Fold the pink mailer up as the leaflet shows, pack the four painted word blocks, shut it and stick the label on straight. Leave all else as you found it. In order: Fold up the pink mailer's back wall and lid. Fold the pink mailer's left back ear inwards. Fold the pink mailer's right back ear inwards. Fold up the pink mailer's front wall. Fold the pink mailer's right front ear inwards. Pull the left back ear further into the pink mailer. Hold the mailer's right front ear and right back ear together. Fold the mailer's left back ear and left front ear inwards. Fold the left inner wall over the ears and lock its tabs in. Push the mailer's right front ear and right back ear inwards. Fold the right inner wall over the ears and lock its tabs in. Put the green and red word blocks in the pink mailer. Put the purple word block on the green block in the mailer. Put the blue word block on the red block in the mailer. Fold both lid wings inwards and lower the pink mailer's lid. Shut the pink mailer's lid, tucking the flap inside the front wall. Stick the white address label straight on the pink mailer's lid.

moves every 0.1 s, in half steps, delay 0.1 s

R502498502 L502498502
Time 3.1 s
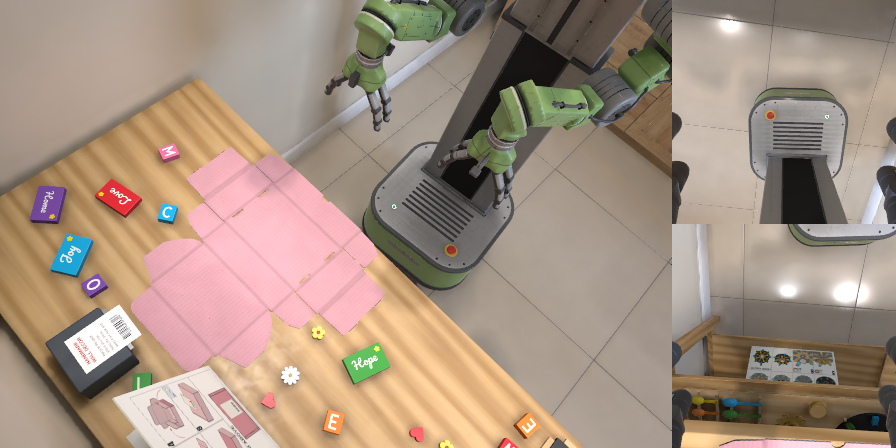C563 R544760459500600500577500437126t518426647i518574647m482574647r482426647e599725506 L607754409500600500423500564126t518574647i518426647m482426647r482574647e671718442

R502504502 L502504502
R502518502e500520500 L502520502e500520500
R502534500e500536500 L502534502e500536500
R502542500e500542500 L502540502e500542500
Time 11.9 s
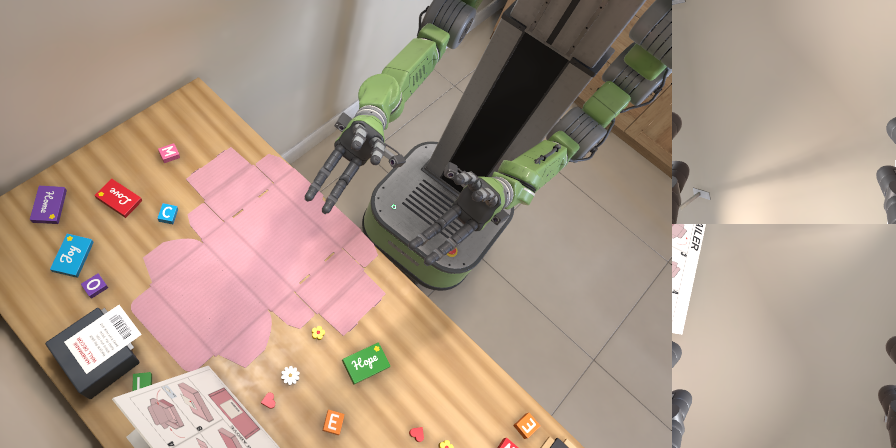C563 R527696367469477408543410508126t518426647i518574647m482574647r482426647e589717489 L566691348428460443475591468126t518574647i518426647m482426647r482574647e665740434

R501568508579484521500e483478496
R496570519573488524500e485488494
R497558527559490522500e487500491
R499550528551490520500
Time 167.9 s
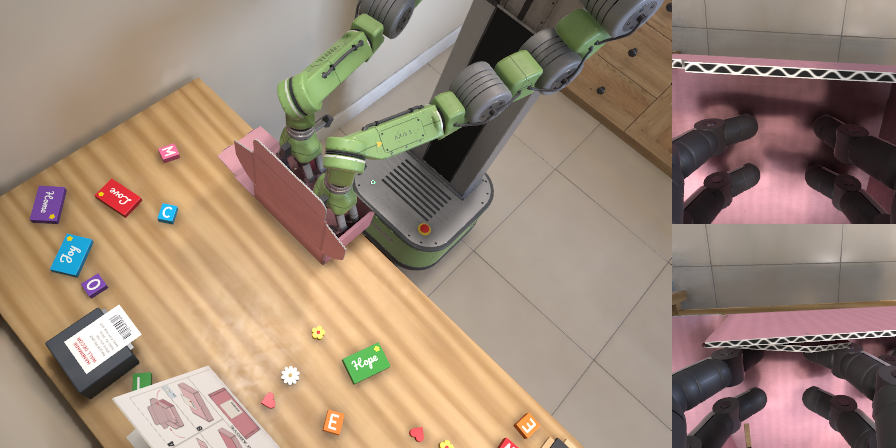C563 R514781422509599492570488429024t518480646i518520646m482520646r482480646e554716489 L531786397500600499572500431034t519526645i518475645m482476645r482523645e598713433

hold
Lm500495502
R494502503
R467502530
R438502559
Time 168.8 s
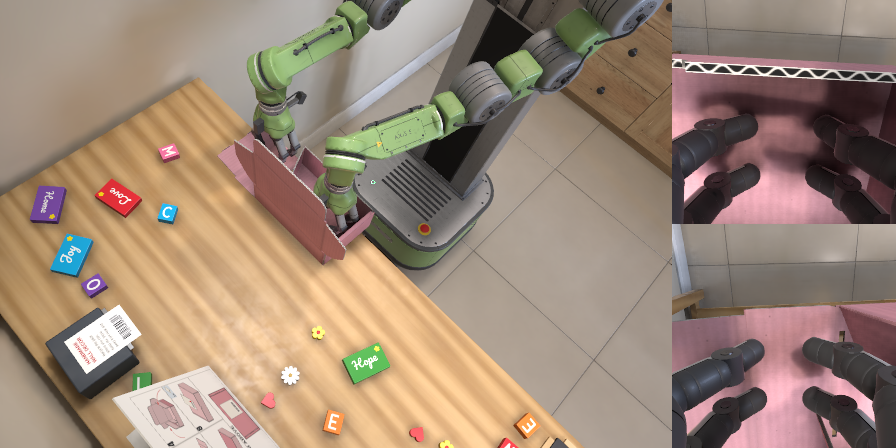C563 R494781439508599490570487430024t518480646i518520646m482520646r482480646e546717496 L531786397500600499572500431034t519526645i518476645m482476645r482523645e598714433

R470500467493502509500
R524500425
R558500405498500504500
R562502406496500504500
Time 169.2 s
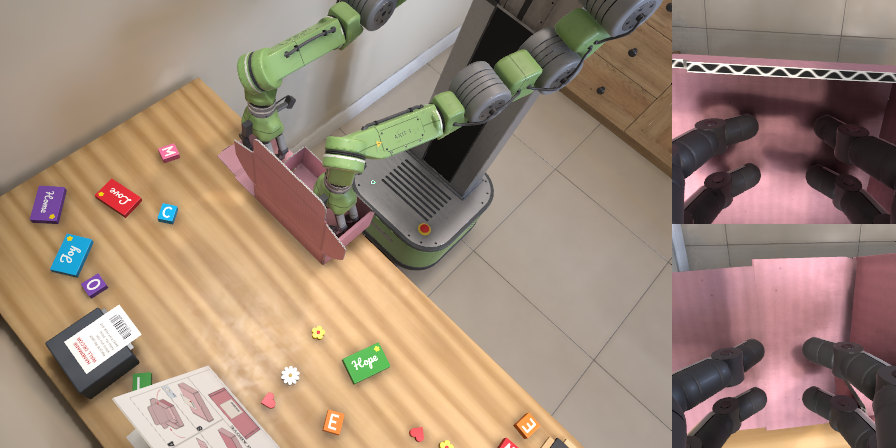C563 R497781425504599487570488429024t518480646i518520646m482520646r482480646e545715491 L531786397500600499572500431034t519526645i518476645m482477645r482523645e598714433

R546502408493500507500
R526500412491502509500m500500501
R509502437
R500502466496500504500
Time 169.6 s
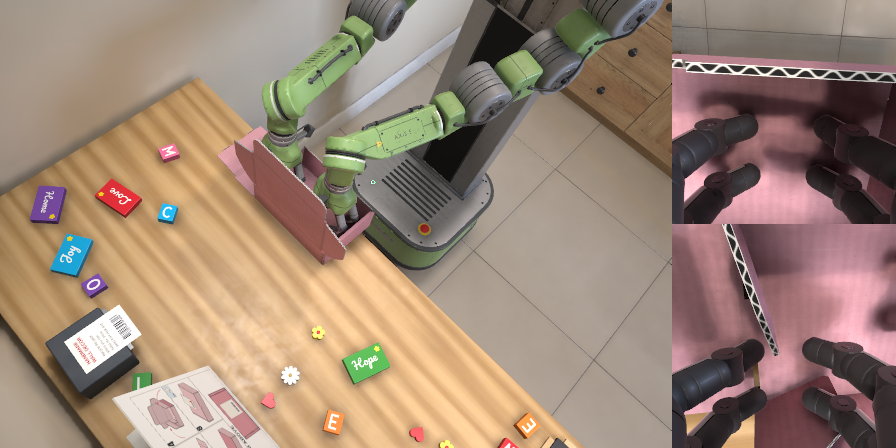C563 R502781411499598483570488429024t518480646i518520646m482520647r482480646e548714483 L531786397500600499572500431034t519526645i518476645m482476645r482523645e598713433

hold
R498502496
hold
hold
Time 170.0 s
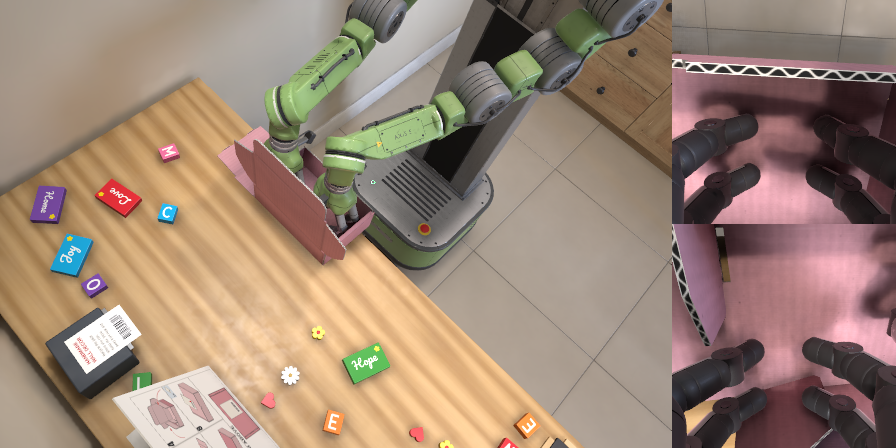C563 R501781409498598482570488430024t518480646i518520646m482520647r482480646e548714482 L531786397500600499572500431034t519526645i518476645m482476645r482523645e598713433

hold
R494502503
R467502530
R436502560
R422502579
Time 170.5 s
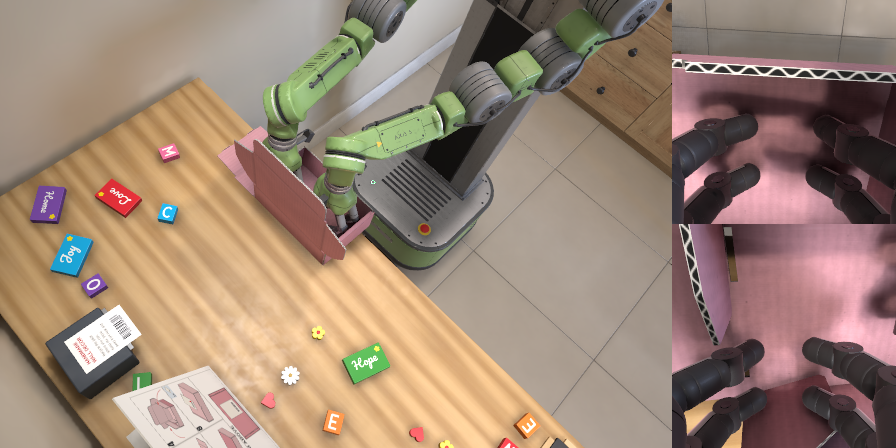C563 R497781414498598482570488430024t518480646i518520646m482520647r482480646e546714485 L531786397499600499572500431034t519526645i518475645m482476645r482523645e598713433

R431502582502500498500
R473496582507500493500e493518541
R517494577511500491500
R526496549509498493500
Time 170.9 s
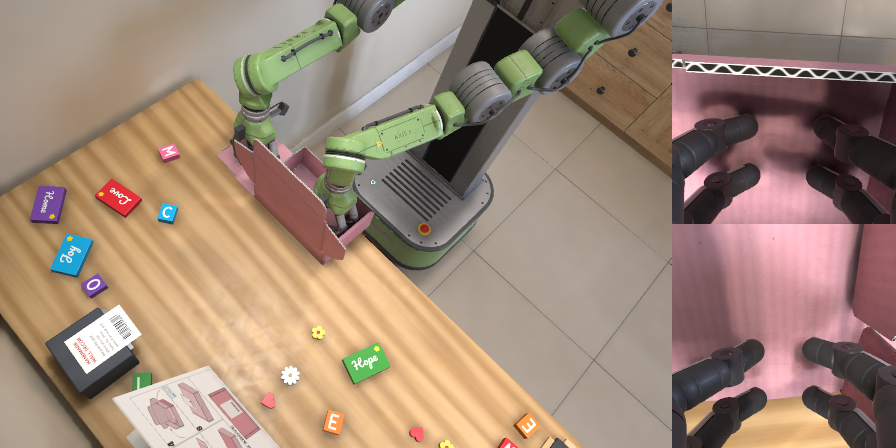C563 R488780431501599484570488430024t518480646i518520646m482520647r482480646e544718495 L531786397500600499572500431034t519526645i518476645m482476645r482524645e598714433

hold
hold
hold
hold
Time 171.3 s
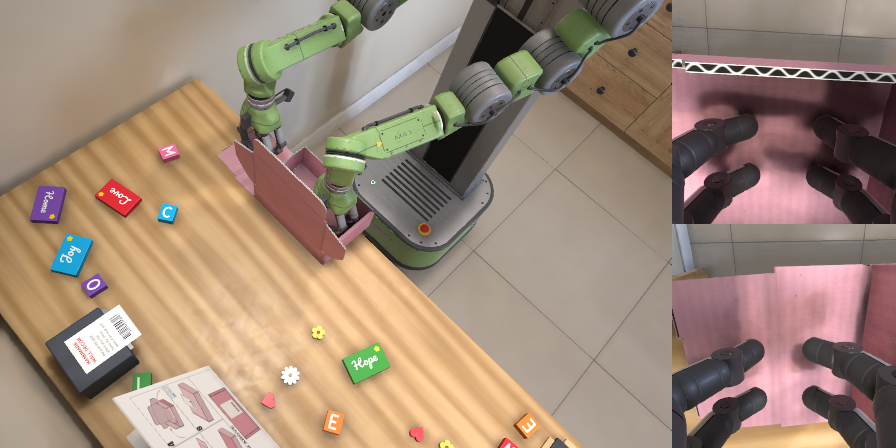C563 R490780436503599486570488430024t518480646i518520646m482520647r482480646e545718496 L531786397500600499572500431034t519526645i518476645m482476645r482524645e598714433

hold
R500504496
R497506494
hold
hold
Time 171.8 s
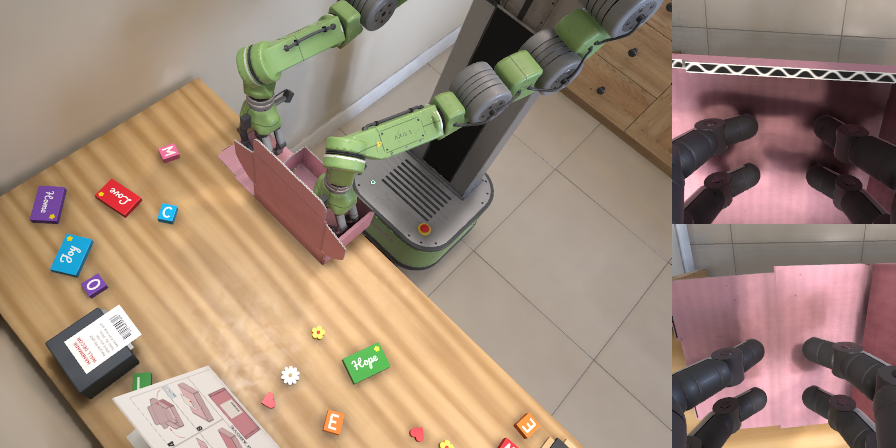C563 R490780435504599487570488430024t518480646i518520646m482520647r482480646e544718495 L531786397500600499572500431034t519526645i518476645m482476645r482524645e598714433

hold
R508506521495506513500t500497500i500503500m500503499r500497500
R519510546491510525500
R527512561489512531500m500503500 L509538505502500500500
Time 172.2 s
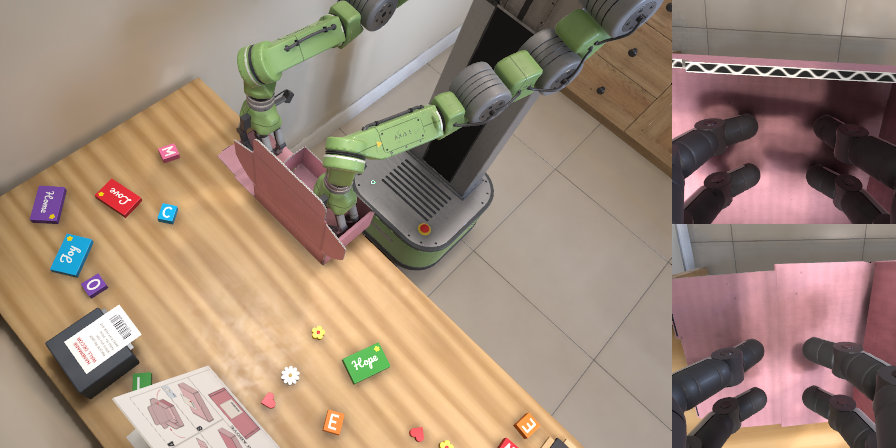C563 R491781438497599485569491428027t518479646i518521646m482521646r482479646e552724502 L531786397500600499572500431034t519526645i518476645m482476645r482524645e598714433

R525508562490512533500
R523510560492512533500
R523512560491512531500
R520514556489512531500
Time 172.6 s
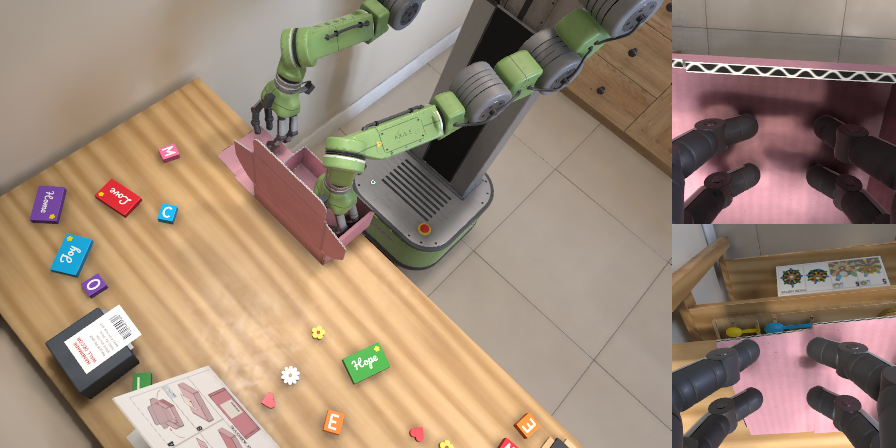C563 R495782451473594478564501423030t518477646i518523647m482523647r482477647e570735518 L531786397500600499572500431034t519526645i518476645m482476645r482524645e598714433

R518518554490512533500
R509524545488510534500
R500530534487508532500
R493538527486506534500
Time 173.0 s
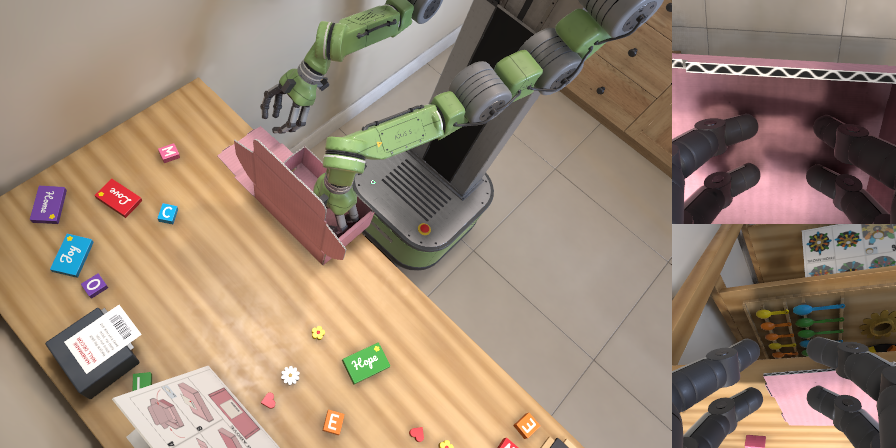C563 R497786463449581473556508417030t518477646i518523647m482523647r482477647e585741532 L531786397499600499572500431034t519526645i518476645m482476645r482524645e598714433

R490542519486502534500
R489544509484496532500
R486542498484492532500
R474532483485486532500
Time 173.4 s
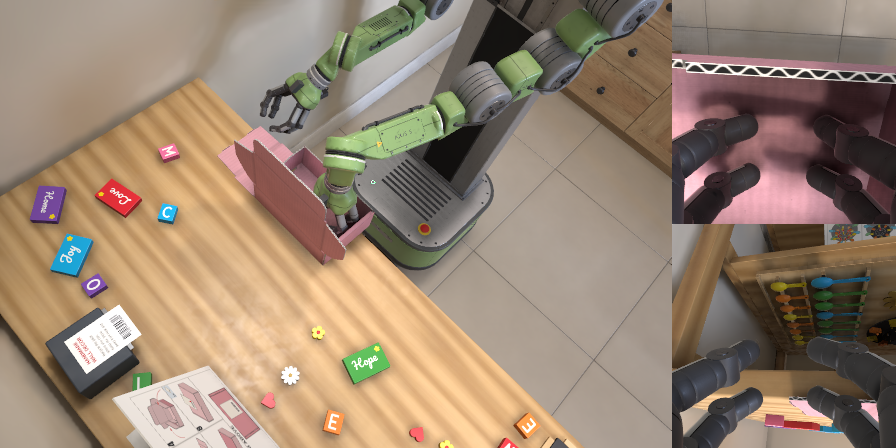C563 R495793465434567465554510417030t518477646i518523647m482523647r482477647e593746539 L531786397499600499572500431034t519526645i518476645m482476645r482524645e598714433

R464514470487478528500
R467478476492470517500
R481448488499466508500
R491434489500464500500
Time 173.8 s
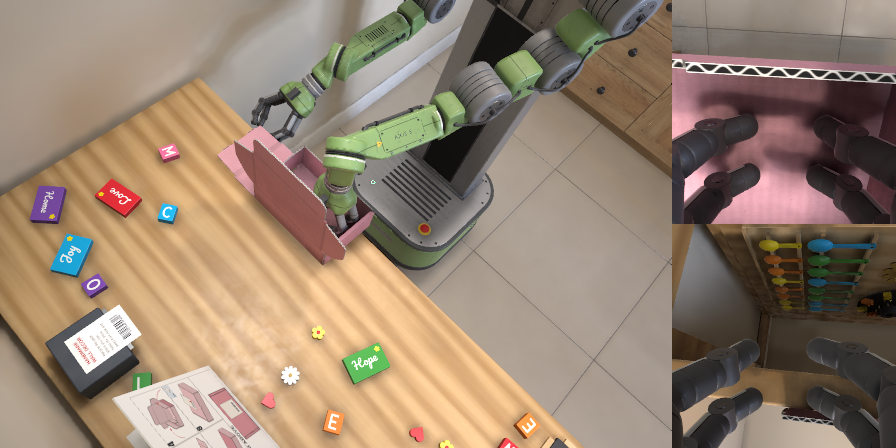C563 R489790461434553447568514428030t518477646i518523647m482524647r482477647e592747538 L531786397500600499572500431034t519526645i518476645m482476645r482524645e598714433

R498438484497462494500t500497500i500503500m500503500r500497500
R501440478495462491500t500491500i500509500m500509500r500491500
R503444473496464486500t500488500i500512500m500515499r500488500
R503448470498466480500m500515499
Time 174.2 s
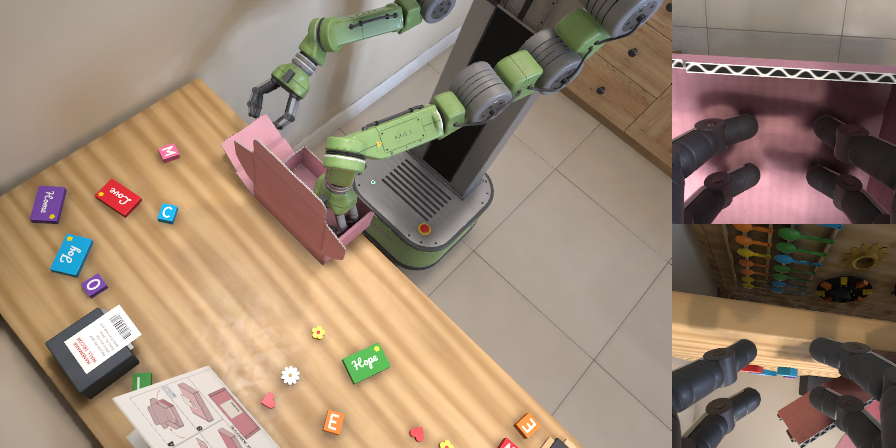C563 R490779458450554433583510446041t518471646i518528647m482528647r482472647e588745535 L531786397499600499572500431034t519526645i518476645m482476645r482524645e598714433

R506454467499468476500m500511499
R514460462501474472500m500507500
R523468457504482467500
R527476455510490463500m500501500
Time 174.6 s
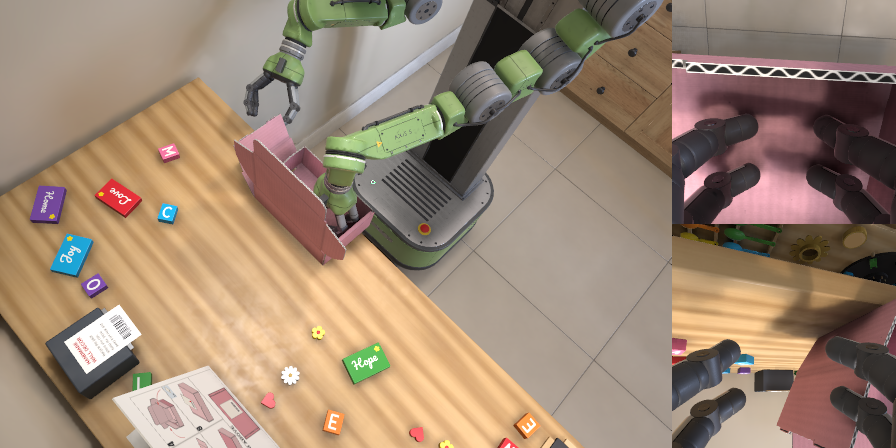C563 R493770451474560424593495463054t518465646i518535647m482541646r482465647e577741530 L531786397500600499572500431034t519526645i518476645m482476645r482524645e598714433

R525482455512496460500
R518488460516500462500m500499500
R510492465518504466500m500498500
R500494468520508467500m500497501
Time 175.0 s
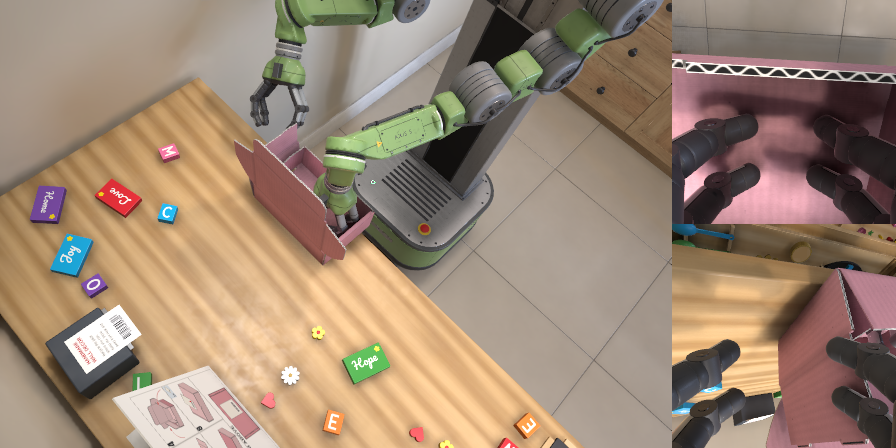C563 R499766443493571430590474464055t518465646i518535646m482540646r482465646e568735523 L531786397499600499572500431034t519526645i518476645m482476645r482524645e598714433

R494494468523510469500m500497501
R490494467525510471500m500497501
R490496463525512471500
R493498457525512471500
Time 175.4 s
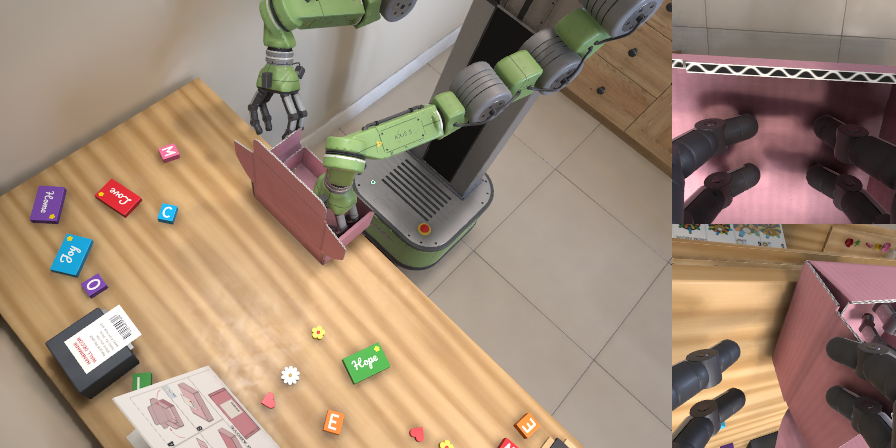C563 R498765438505581442579462453055t518465646i518535646m482536647r482465646e556727514 L531786397500600499572500431034t519526645i518476645m482476645r482524645e598714433

R494500450525512473500
R496502444525512475500
R498504446523512475500i500501500
R505508455516506480500
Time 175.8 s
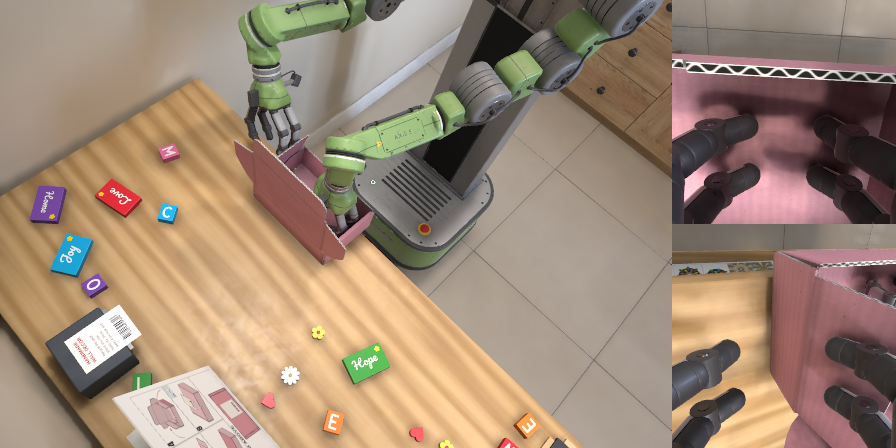C563 R497765428518588456566457439052t518465646i518532646m482535647r482465646e545716501 L531786397500600499572500431034t519526645i518476645m482476645r482524645e598714433

R515514468509500487500i500505501
R521520473503496492500i500507501
R519520476501496494500i500509501
R512516483502498496500i500510502
